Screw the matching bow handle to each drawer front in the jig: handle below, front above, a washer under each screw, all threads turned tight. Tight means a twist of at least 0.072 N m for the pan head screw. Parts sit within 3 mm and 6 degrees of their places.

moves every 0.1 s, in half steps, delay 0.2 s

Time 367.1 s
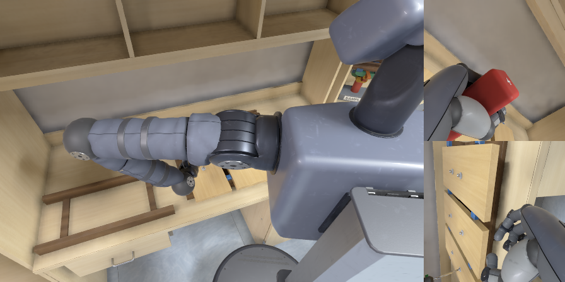C546 R570693371409488541522568570010t518529606i518565608m506543574r490540566l478539559e675650347 L501655404578501563563502422000t521459619i522442623m504446621r488444620l473428609e431598344

L499514498
hold
Lt499478489r500501500l500503500
hold
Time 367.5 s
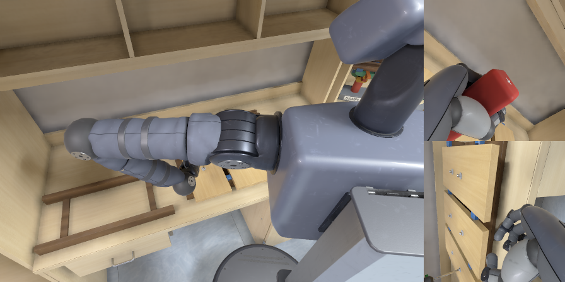C546 R570693371409488541522568570010t518529606i518565608m506543574r490540566l478539559e675650347 L502655405577501564564501423000t521459619i522441623m504446621r488444620l473428609e432599344

L497506497499502498500
L497498497499498498500
L496494499499496498500
L496492499501494498500
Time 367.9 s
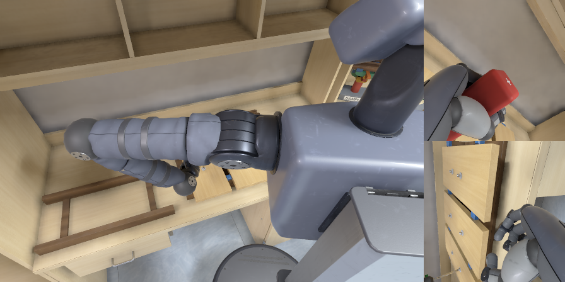C546 R570693372409488541522568570010t518529606i518565608m506543574r490540566l478539559e675650347 L501655405576502566565501424000t520459619i522441623m504446621r488444620l473429609e432599344

L496486499501492498500r500499500
L501480498500492500500
L510470501
L526464505499502502500t503477489r500502499
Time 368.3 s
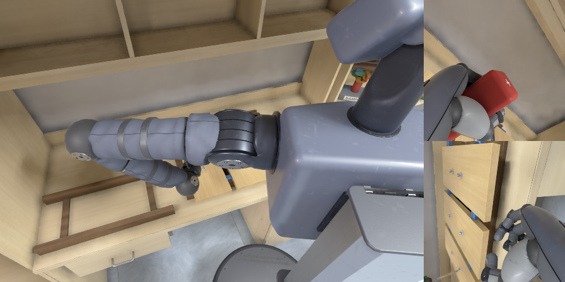C546 R570693372409488541522568570010t518529606i518565608m506543574r490540566l478539559e675650347 L501652405571500570570500429000t518459619i522442623m504446621r488443620l472428609e432599344

L558472515499506502500
L589490522499508502500e518560539
L609498526499508502500e529584558
L615500527499508502500r500500501
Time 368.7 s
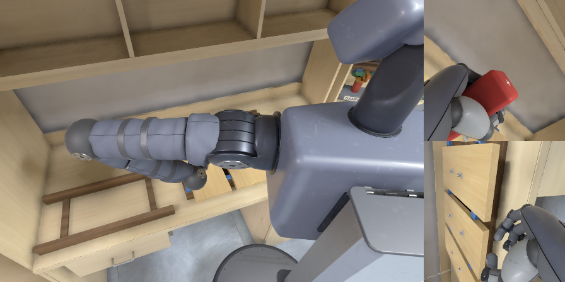C546 R570693371409488541522568570010t518529606i518565608m506543574r490540566l478539559e675650347 L512647408573501568568500427000t519459619i522442623m504446621r488444619l472428609e433604347

L612500524498508501500
L602500521499508502500
L575508515499506502500r500499501
L547516510499504502500
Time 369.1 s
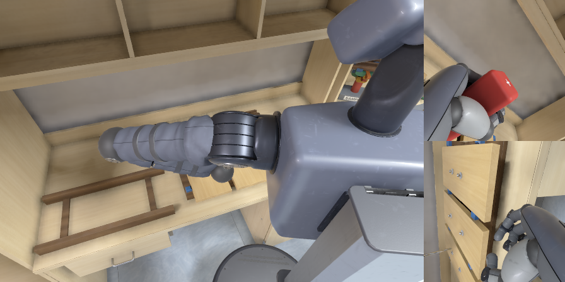C546 R570693372409488541522568570010t518529606i518565608m506543574r490540566l478539559e675650347 L533647412576502565565501424000t519459619i522442623m504446621r487444620l472428609e439618358

L522514504t503477489r500498500
hold
hold
Lr501503499
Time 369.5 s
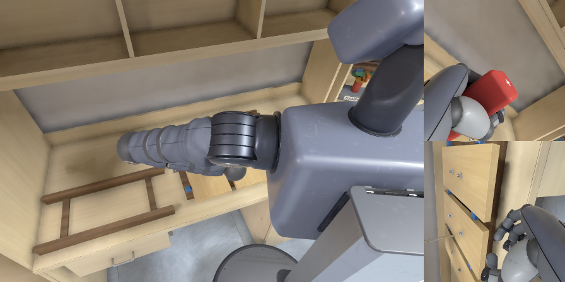C546 R570693372409488541522568570010t518529606i518565608m506543574r490540566l478539559e675650347 L542650414578502563563501422000t519459619i522442623m504446621r487442621l472428609e447628364

hold
L502508501498500499500
L504518501
L504518501r499500500
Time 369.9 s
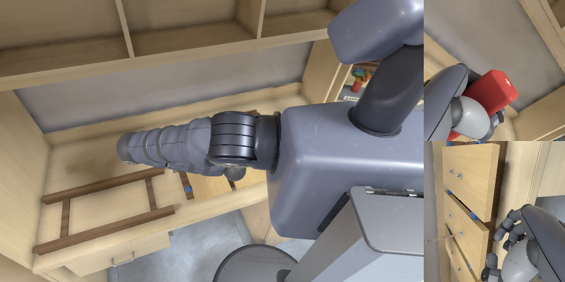C546 R570693372409488541522568570010t518529606i518565608m506543574r490540566l478539559e675650347 L542650414578502563563501422000t519459619i522442623m504446621r488444620l472429609e447628363

L501514498
L499512498
L501510498
L500514500
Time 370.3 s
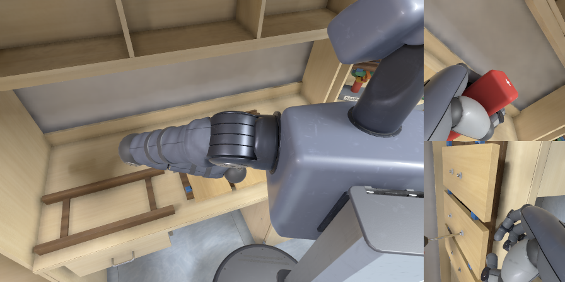C546 R570693372409488541522568570010t518529606i518565608m506543574r490540566l478539559e675650347 L542654414578501563563501422000t520459619i522442623m504446621r487444620l472429609e448630364

L500516500
L498518499
hold
hold
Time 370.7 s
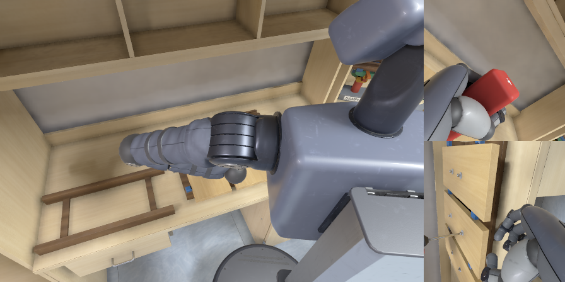C546 R570693371409488541522568570010t518529606i518565608m506543574r490540566l478539559e675650347 L543654415578502563563502422000t521459619i522442623m504446621r487444620l473429609e448630364

L498518499t499477489
hold
L498520499
hold
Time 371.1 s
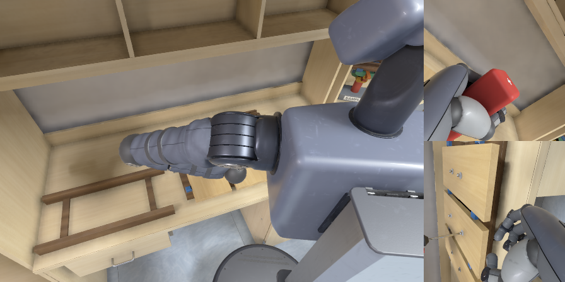C546 R570693371409488541522568570010t518529606i518565608m506543574r490540566l478539559e675650347 L543654415578502563563502422000t521459619i522442623m504446621r487444620l473429609e448630364

L496520499
hold
hold
hold
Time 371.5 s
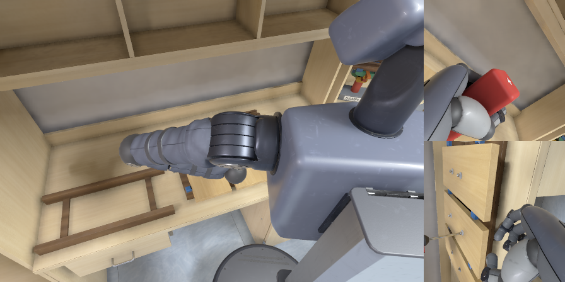C546 R570693371409488541522568570010t518529606i518565608m506543574r490540566l478539559e675650347 L543654415578503563563502422000t521459619i522442623m504446621r487444620l473429609e448630364

hold
hold
hold
hold
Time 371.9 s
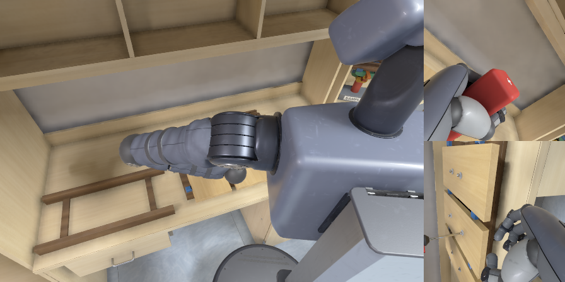C546 R570693371409488541522568570010t518529606i518565608m506543574r490540566l478539559e675650347 L542655415578503563563502422000t521459619i522442623m504446621r487444620l473429609e448630364

hold
hold
hold
hold
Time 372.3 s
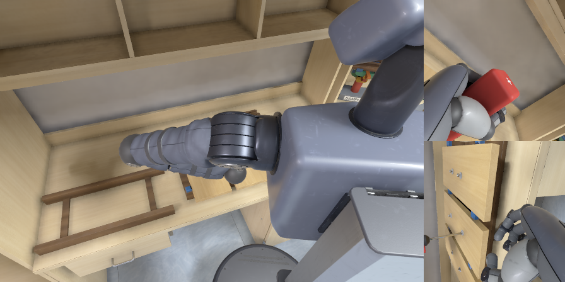C546 R570693371409488541522568570010t518529606i518565608m506543574r490540566l478539559e675650347 L542655415578503563563502422000t521459619i522442623m504446621r487444620l473429609e448630364

L499516498
hold
hold
hold
